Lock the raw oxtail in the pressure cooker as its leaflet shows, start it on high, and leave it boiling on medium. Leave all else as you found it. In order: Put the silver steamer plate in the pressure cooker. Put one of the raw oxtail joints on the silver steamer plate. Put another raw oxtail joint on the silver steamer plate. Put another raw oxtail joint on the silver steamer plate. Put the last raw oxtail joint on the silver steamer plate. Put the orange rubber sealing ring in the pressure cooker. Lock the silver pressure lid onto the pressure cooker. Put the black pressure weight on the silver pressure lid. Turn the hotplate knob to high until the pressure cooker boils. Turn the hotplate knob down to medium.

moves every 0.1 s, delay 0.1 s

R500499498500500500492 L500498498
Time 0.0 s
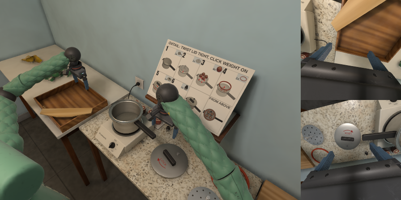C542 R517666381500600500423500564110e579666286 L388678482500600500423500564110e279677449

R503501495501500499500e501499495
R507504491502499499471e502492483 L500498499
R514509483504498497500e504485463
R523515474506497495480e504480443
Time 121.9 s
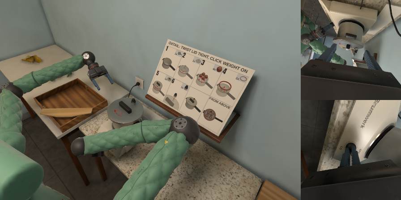C542 R445723398547571552489446583008e533635354 L430673472556558440573500568085e289672455

hold
hold
hold
hold
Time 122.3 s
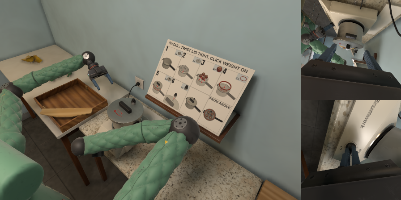C542 R445723398547571552489446583008e533635354 L430673472556558440573500568085e289672455

hold
hold
hold
hold
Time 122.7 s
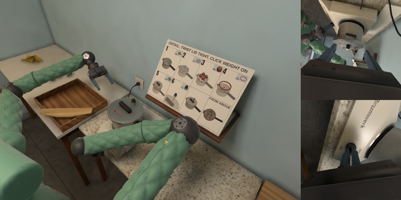C542 R445723398547571552489446583008e533635354 L430673472556558440573500568085e289672455

hold
hold
hold
hold
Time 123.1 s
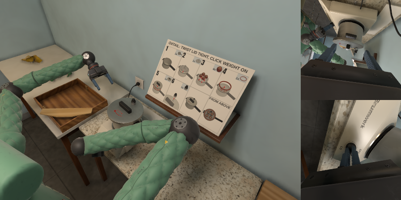C542 R445723398547571552489446583008e533635354 L430673472556558440573500568085e289672455

hold
hold
hold
hold
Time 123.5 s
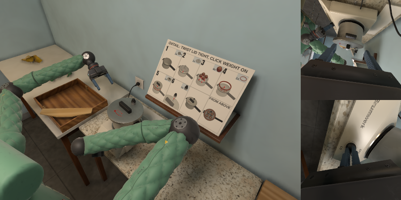C542 R445723398547571552489446583008e533635354 L430673472556558440573500568085e289672455

hold
hold
hold
hold
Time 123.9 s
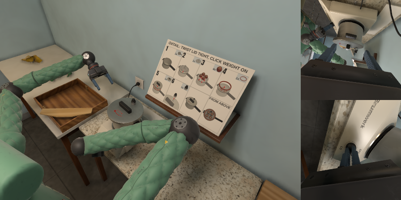C542 R445723398547571552489446583008e533635354 L430673472556558440573500568085e289672455

hold
hold
hold
hold
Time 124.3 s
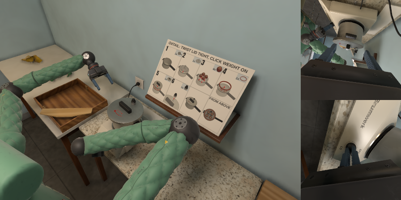C542 R445723398547571552489446583008e533635354 L430673472556558440573500568085e289672455

hold
hold
hold
hold
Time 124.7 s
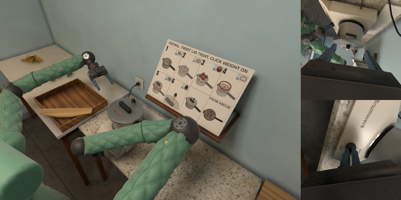C542 R445723398547571552489446583008e533635354 L430673472556558440573500568085e289672455

hold
hold
hold
hold
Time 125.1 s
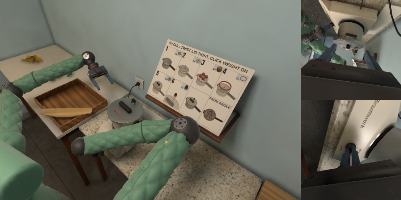C542 R445723398547571552489446583008e533635354 L430673472556558440573500568085e289672455

hold
hold
hold
hold
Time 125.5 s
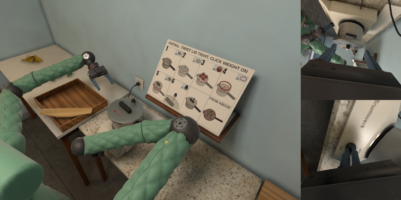C542 R445723398547571552489446583008e533635354 L430673472556558440573500568085e289672455

hold
hold
hold
hold
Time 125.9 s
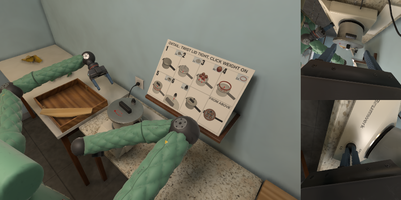C542 R445723398547571552489446583008e533635354 L430673472556558440573500568085e289672455

hold
hold
hold
hold
